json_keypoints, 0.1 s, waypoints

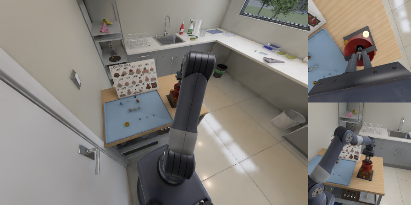R 541 -328 197, 11 -3 -99, -26 -96 0, 19. Base. Camera 13 123 748, 60 -24 -76, -38 -93 0
{"arm": {"points": [527.8, -323.6, 315.8, 546.1, -308.6, 196.5, 535.6, -346.7, 196.7]}, "base": [0.0, 0.0, 0.000]}

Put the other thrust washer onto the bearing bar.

{"arm": {"points": [527.3, -322.9, 316.7, 548.3, -301.5, 197.4, 533.8, -354.1, 197.8]}, "base": [0.1, 0.1, 0.000]}
